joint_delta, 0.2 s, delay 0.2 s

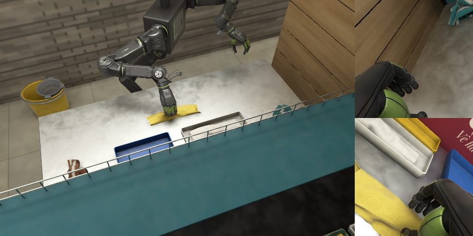R joints 98 125 -102 138 -129 72 -114, 251 -504 907, 1 4 -100, 68 -73 -2, 35, tips 15 22 125, 21 72 126, 4 72 126, -12 72 121, -28 74 110. L joints 94 21 -86 111 -132 91 -95, 497 0 1001, 17 0 -98, -98 5 -17, 41, tips 15 -19 124, 21 -75 125, 4 -75 125, -12 -75 121, -27 -77 110. Torso joints 375. Base. Camera 706 -1508 2164, -25 59 -77, 93 36 -2

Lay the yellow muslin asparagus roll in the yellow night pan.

R498497492498492497510518t500490500i500510500m500510500r500510500l500510500 L500500500500500500500501t500500500i500501500m500501500r500500500l500500500 B500500500
